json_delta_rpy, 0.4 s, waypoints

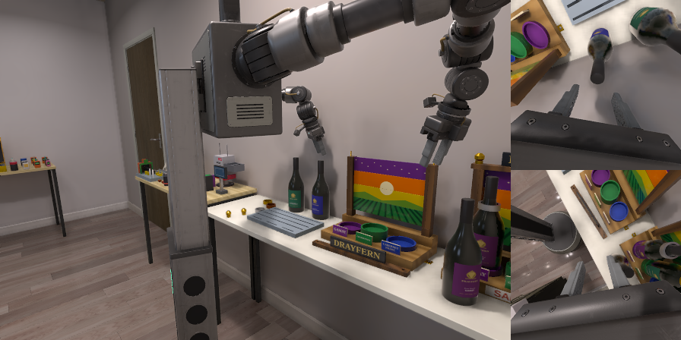R 506 -293 391, -4 34 -94, 99 10 0, 40. L 564 388 331, 34 -7 -94, 20 98 0, 60. Base. Camera -182 -925 542, 29 94 -19, 95 -31 -4

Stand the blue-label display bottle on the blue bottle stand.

{"right": {"position": {"x": -0.1, "y": 0.0, "z": 0.0}}, "left": {"position": {"x": -0.1, "y": -0.1, "z": -0.2}, "rotation": {"roll": -0.1, "pitch": 0.1, "yaw": 0.0}, "grip": 0.45}}
